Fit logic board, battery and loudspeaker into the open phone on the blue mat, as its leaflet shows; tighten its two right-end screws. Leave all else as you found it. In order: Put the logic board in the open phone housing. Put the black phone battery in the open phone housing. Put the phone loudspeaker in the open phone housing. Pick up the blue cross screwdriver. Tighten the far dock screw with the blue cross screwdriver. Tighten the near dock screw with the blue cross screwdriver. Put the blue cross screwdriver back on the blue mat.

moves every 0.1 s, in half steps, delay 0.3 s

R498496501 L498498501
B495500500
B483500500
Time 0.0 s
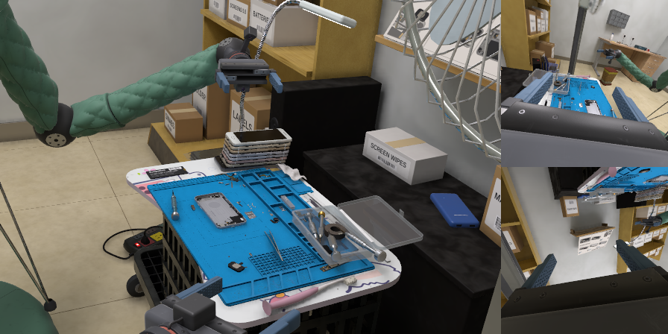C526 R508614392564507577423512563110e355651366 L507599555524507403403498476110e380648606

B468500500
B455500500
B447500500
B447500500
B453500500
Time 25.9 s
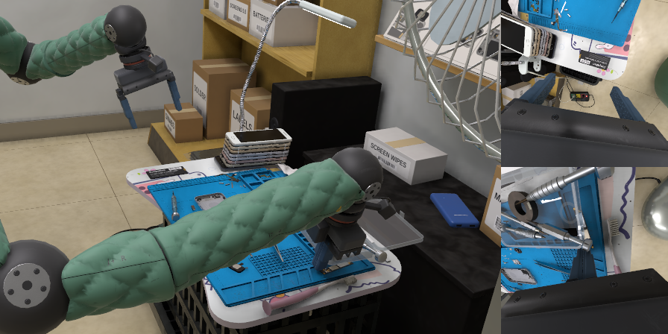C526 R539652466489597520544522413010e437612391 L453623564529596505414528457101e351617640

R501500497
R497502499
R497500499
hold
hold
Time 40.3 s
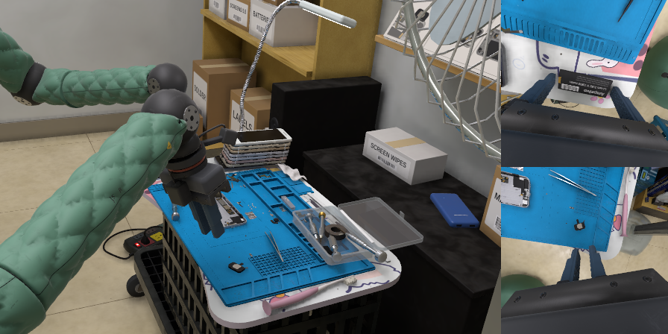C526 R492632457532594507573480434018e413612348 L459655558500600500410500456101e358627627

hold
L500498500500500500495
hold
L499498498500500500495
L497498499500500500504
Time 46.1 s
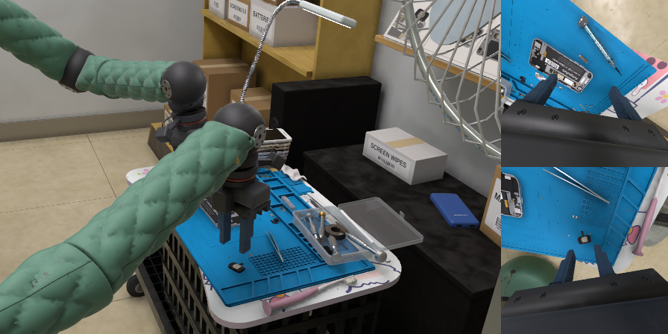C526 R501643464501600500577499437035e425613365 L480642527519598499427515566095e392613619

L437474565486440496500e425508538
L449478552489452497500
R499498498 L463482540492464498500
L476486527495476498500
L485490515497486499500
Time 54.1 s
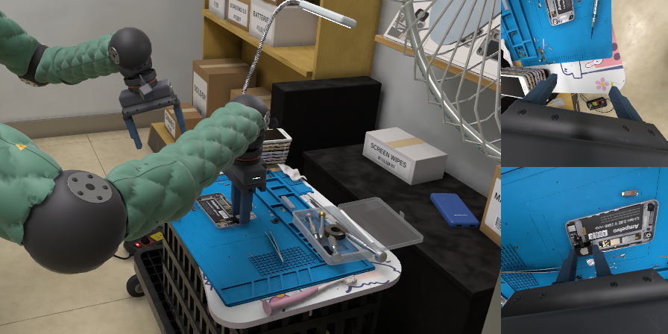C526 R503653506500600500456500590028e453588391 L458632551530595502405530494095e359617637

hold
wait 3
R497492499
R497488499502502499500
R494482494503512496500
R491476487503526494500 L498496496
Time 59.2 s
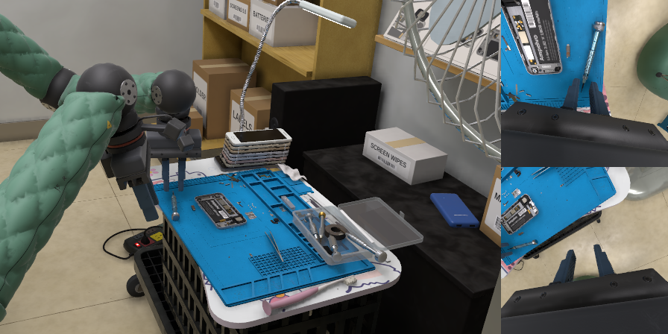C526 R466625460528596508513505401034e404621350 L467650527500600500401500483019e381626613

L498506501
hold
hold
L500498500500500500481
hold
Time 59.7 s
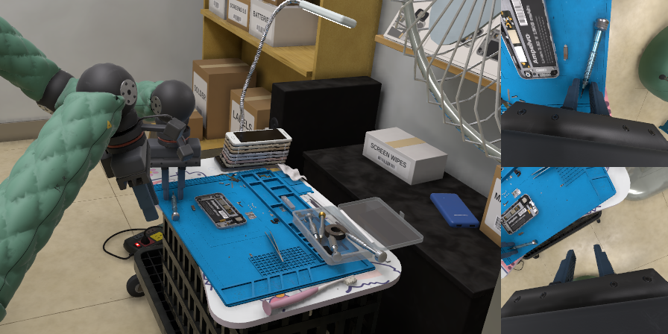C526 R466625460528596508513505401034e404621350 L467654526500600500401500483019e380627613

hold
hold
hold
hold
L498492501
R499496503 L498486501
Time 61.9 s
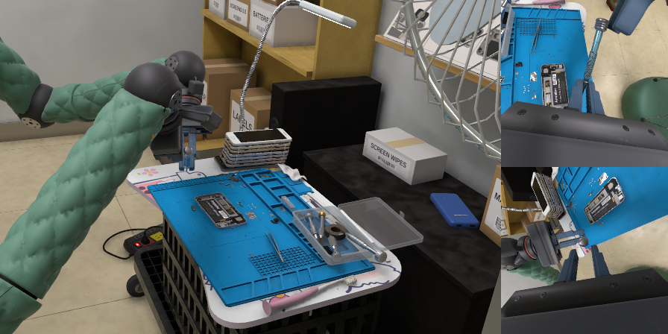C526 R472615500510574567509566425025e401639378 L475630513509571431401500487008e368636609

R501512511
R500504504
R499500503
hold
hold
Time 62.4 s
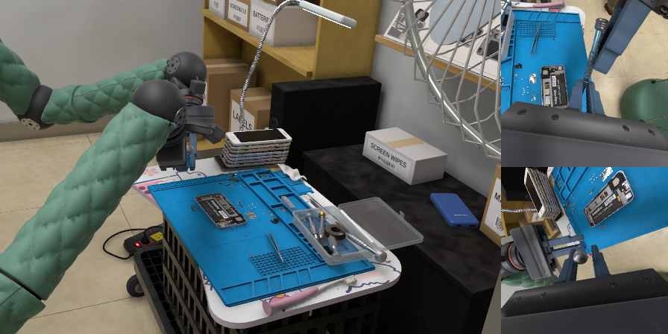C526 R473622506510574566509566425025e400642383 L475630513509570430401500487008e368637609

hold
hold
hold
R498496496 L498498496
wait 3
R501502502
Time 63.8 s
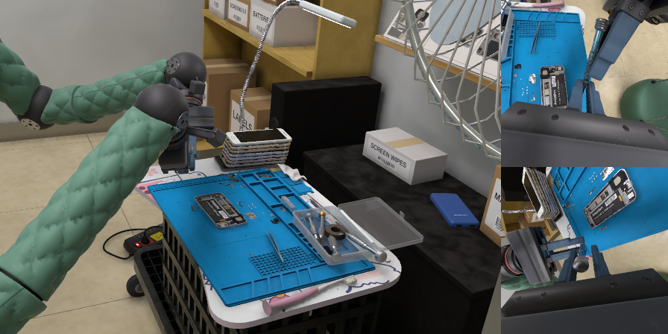C526 R474625509510574567509566426025e400642384 L475630513509570430401500487008e368637608

R500500500
R499498498500500500475
hold
hold
hold
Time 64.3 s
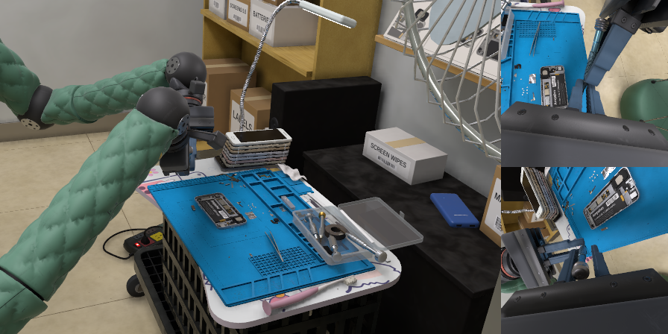C526 R474626510510574567509566425025e400643385 L475630513509570430401500487008e368637608

L500496500
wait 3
L500496500500500500517
hold
hold
L497496499
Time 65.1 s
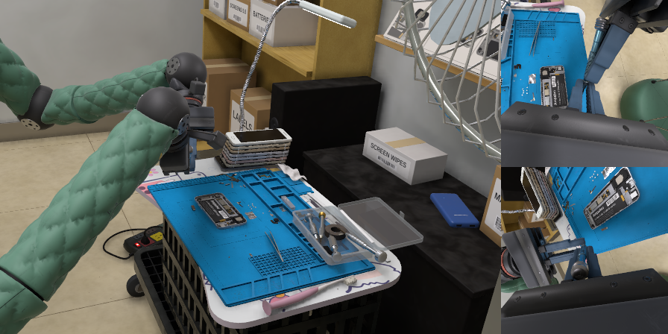C526 R474626510510574567509566426010e400643385 L475630512509571430401500487008e368637608

L496494502
L498488508
L496478518
L495470525
L495468528
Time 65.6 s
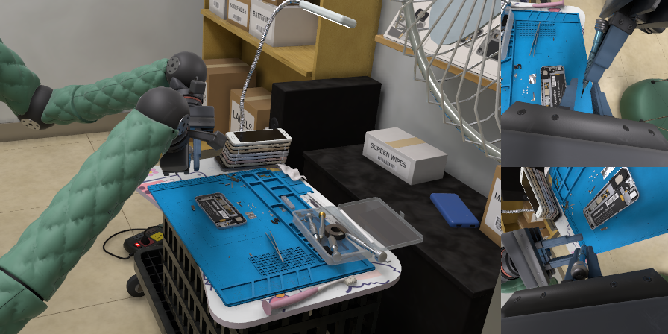C526 R474626510510574567509566425010e400643385 L475630513509571430401500487025e368637608

L496474522
L498484513
hold
L499496498
hold
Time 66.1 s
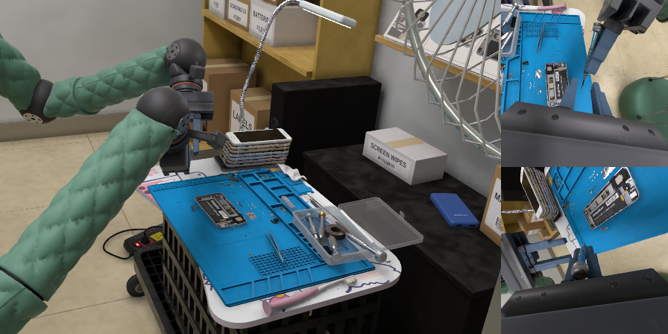C526 R474626510510574567509566425010e400643385 L475624519509571430401500487025e368634613

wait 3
R502498499497494495500
R505498497494488489500
R513498495488476482500
R518498495481466474500
R523496492476454468500
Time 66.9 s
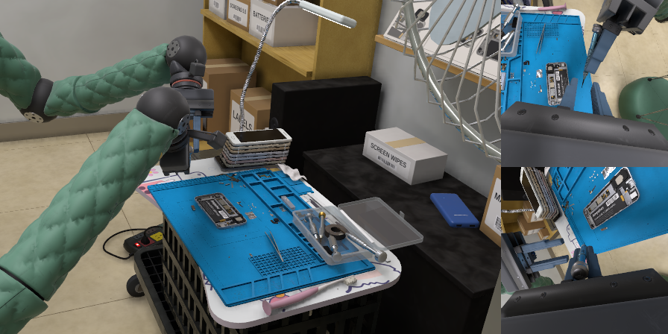C526 R474627510510574566511565425010e400642385 L475623520509570430401500487025e368634613

R527498490474446464500 L498496501
R527498490472442465500 L497492504
R528498492473442467500 L500490509500498500506
R527496490473440471500 L505496518502494499500
R527496490474438473500 L512504523503488501516
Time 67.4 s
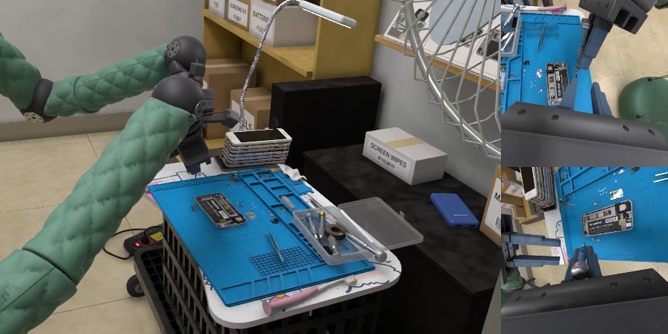C526 R480627508508583555551544426010e414631380 L475623520509570430401500487025e368634613

R527498490473438476500 L519520524504480503500
R529502491474436477500 L528534523505474502510
R527504490474434482500 L531544520505472502500
R527508490475434484500 L532548517504470500505
R527512490475434486500 L528544510504476498500
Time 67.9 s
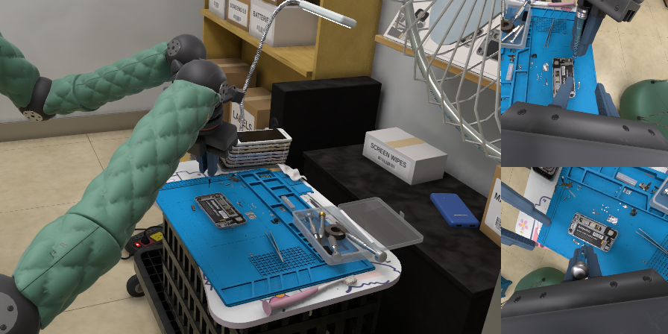C526 R487627506505593537592510462010e431615379 L477624524514572432402499479041e366633615

R527516490475434488500 L522538502502484499500
R527516490477434492500 L514536492500490500500
R525516491479436495500 L509532486
R521514493482446496500 L507528487502498499500
R518514495486456499500 L505528488
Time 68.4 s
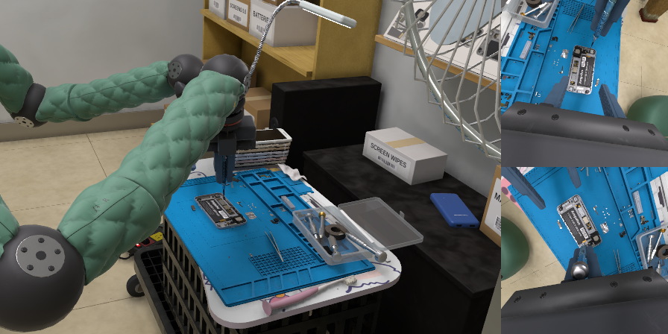C526 R494630504502598518598494517010e443600382 L485636528528574438409499458056e362637612

R511514494491470500500 L503524489
R504510495496486500500 L502516492
R501506497 L500510496
R500502500500498500500 L498504496
L499500498
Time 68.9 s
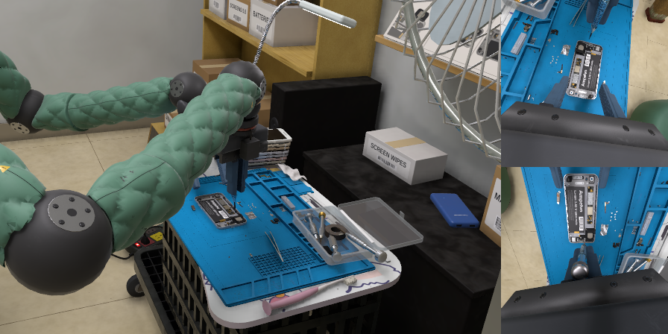C526 R501636502500600501576499565010e449592387 L488646525530574440411499455056e361640608

R499498498
hold
hold
hold
Re512478501
Re524450494
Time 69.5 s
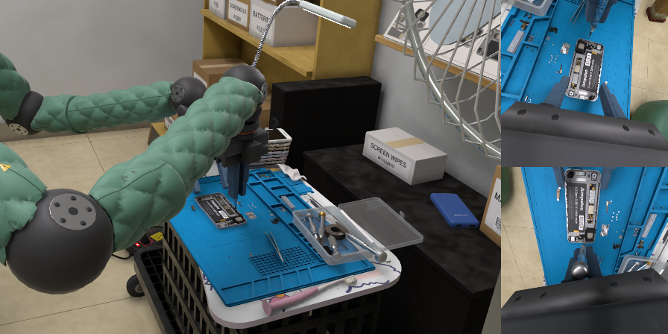C526 R501638502500600500574500567010e449592387 L488648525530574440411500455056e361640607

Re528438492
R497496499e525440496
Re525436500
R497496499500500500500e524436503
Re523436506
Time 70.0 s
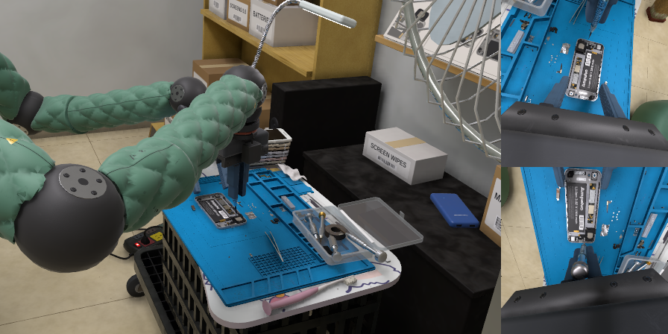C526 R501638502500600500574500567010e453583385 L488648525530574440411500455056e361641607

Re522436507
Re521434509
Re519438515
Re517438514
Re516436517
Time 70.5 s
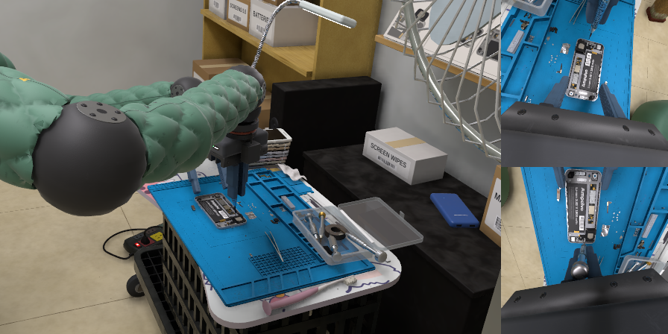C526 R501638502500600500574500567010e460564384 L488648525530574440411500455056e361640607

Re515438524
Re512440523
Re511438526
Re511442533
Le504496498
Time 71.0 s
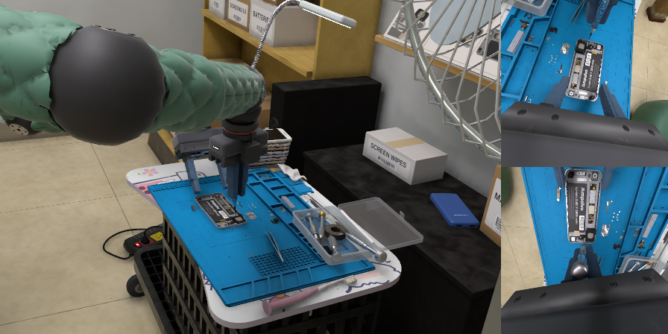C526 R501638502500600500574500567010e464545387 L488647525530574440411500455056e361641607

Re504492516
hold
hold
hold
R499496498500496500500 L497498499
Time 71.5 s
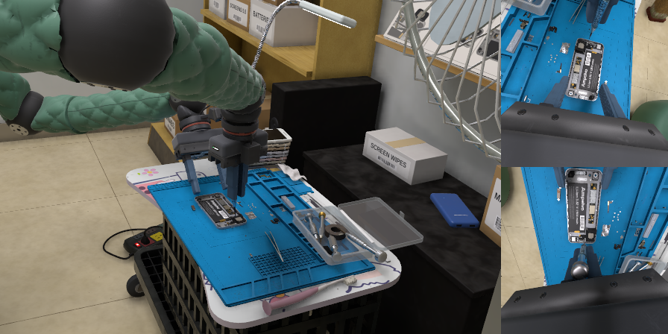C526 R501638502500600500574500567010e466533391 L488648525530574440411500455056e361641608

R499496498500476500500 L499502498
R498498496500450500500 L499506498
R498502496500422500500e501510506 L499508498
R498506496502402499500 L497510499
R498506496502394499500e501510506 L497510499
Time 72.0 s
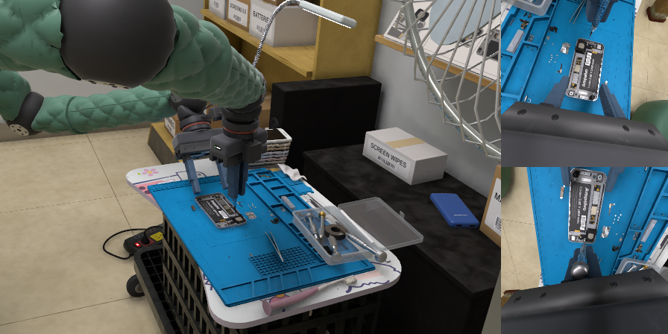C526 R501637502500600500565500576010e466532391 L488648525530574440411500455056e361641608

R497508495500390500500 L499508498
R498502496499394498500e501508506 L499504498
R498502496499392498500 L499504498
R501498497500400500500e501506506
R501498497500418500500
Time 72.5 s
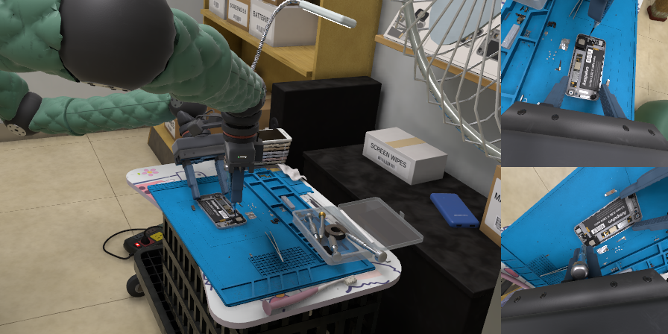C526 R501640501500600500479500598010e466533391 L488651525530574440411500455056e360641607

R501496497500446500500
R502498499500476500500
hold
hold
hold
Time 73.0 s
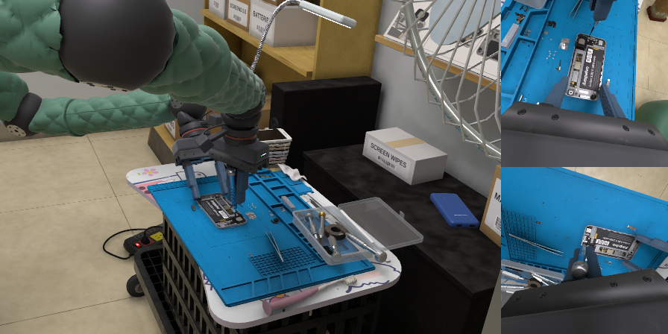C526 R501640501500600500419500559010e466533391 L488651525530574440411499455056e360642607

R497500499
R496502497
hold
R498500496
R497500499
R497500499
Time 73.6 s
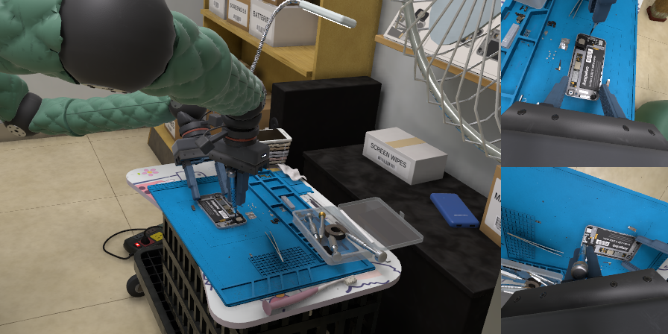C526 R501641501500600500419500559010e466533391 L488651525530574440411499455056e360642607

R497502499500498500500
hold
hold
hold
R499500498
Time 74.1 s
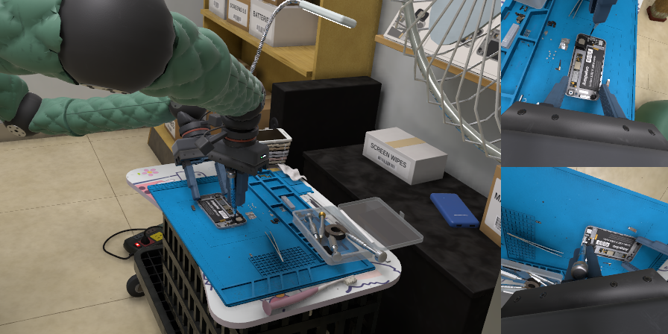C526 R501641501500600500419501558010e466534391 L488651525530574440411499455056e360642607

hold
hold
R499500498500504500500
R499500498500518500500e501506506
R497500499502536499500
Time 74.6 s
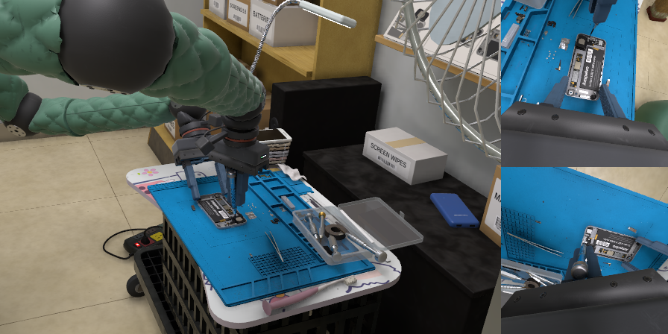C526 R501641501500600500419500558010e466534391 L488651525530574440411499455056e360642607

R497500499500558500500e500508504
R498500501500576500500
R498500501500580500500e502512512
R498500501500584500500
R498500501500584500500e501512506
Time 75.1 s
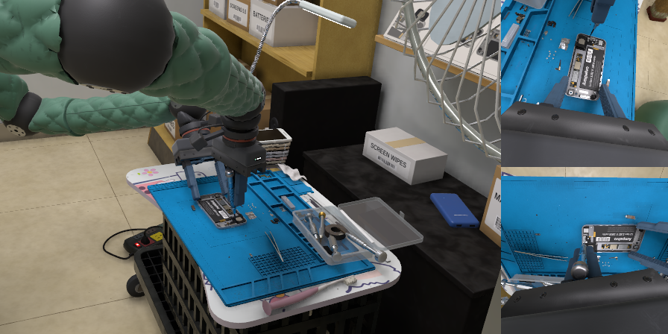C526 R501641501500600500442500581010e466533391 L488651525530574440411499455056e359641607

R500500500500582500500
R500500500500582500500e501510506
R500500500502586499500
R500500500502584499500e501508506
R500500500500582500500
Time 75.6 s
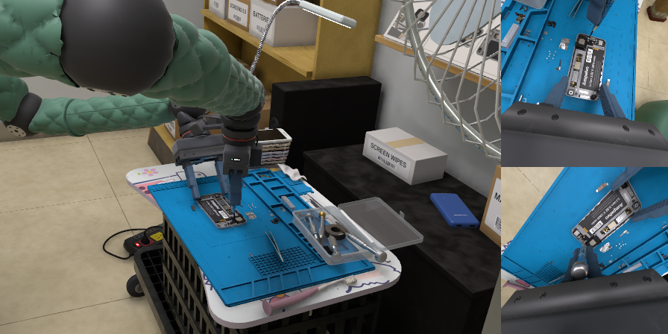C526 R501641502500600500515500599010e466534392 L488651525530574440411499455056e360642607

R500500500500566500500
R500500500500546500500
R501500497500526500500
R499500498500508500500
hold
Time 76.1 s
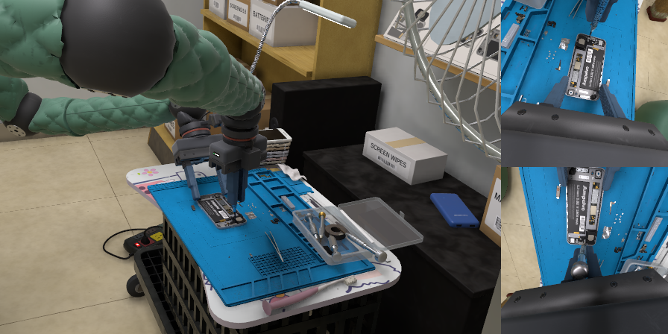C526 R501641502501600500575500566010e466535392 L488651525530574439411499455056e360641607

hold
R501500497500516500500e501504506
R501500497500534500500
R502500499500554500500
R502500499500568500500e500508504
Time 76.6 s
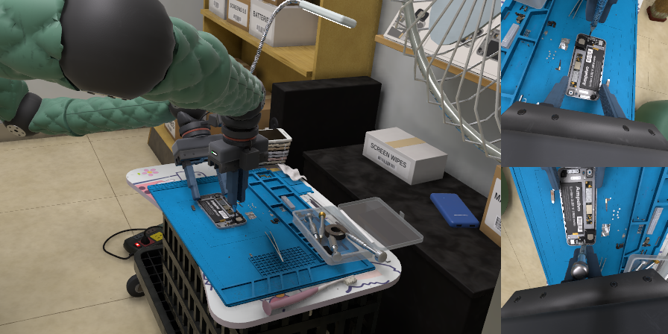C526 R501641502500600500581500559010e466535392 L488651525530574439411499455056e360641607

R501500497500576500500
R501500497500578500500
R501500497500576500500e500512504
R501500497500576500500
R501500497500578500500e500512504
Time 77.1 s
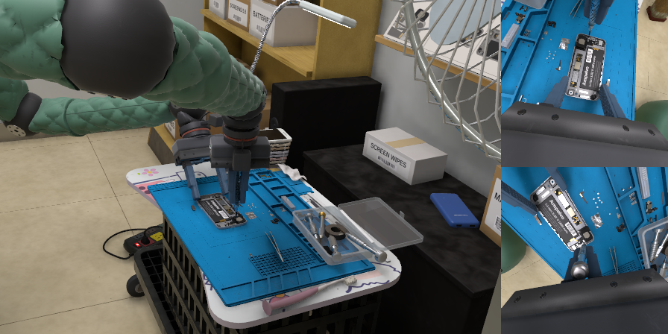C526 R501641502500600500599500513010e466535392 L488651525530574439411499455056e360641607

R501500497501578502500
R501500497501578502500e501508506
R500500496500576500500
R500500496500576500500
R500498496500578500500e500514504
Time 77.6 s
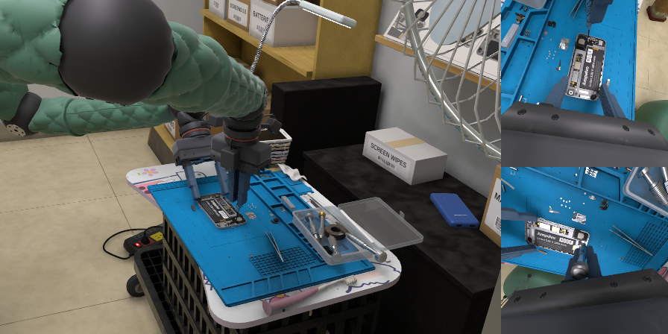C526 R502641502500600500578500438010e466537391 L488651525530574439411499455056e359641607

R500500496498578501500
R498500496500576500500e501508506 L499502498502500499500
R498498496500576500500
R499500498500576500500
R499500498501576502500e500512504
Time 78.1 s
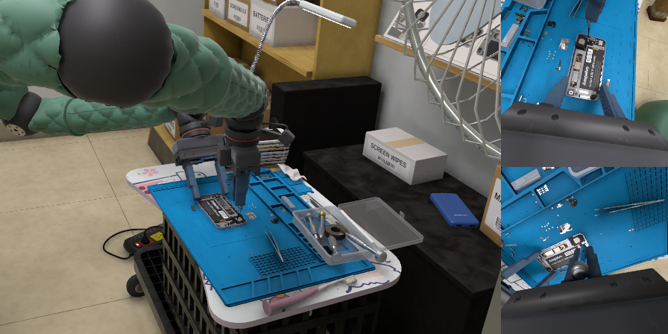C526 R502641501500600500517500401010e466537391 L488651525530574439410499455056e359641607

R496498497503576501500
R496498497500578500500
R496498497500578500500e500512504
R497498499501576502500
R497498499501574502500e500512504
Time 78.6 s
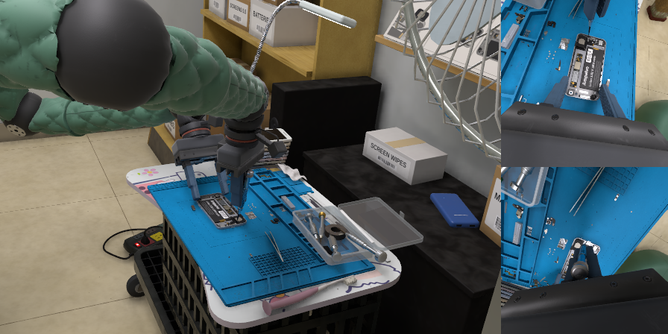C526 R502641501500600500455500411010e465538390 L488651525530574440410499455056e360641607

R497500499500562500500
R497498499502544499500
R497496499502522499500
R499494498500508500500
R499490498
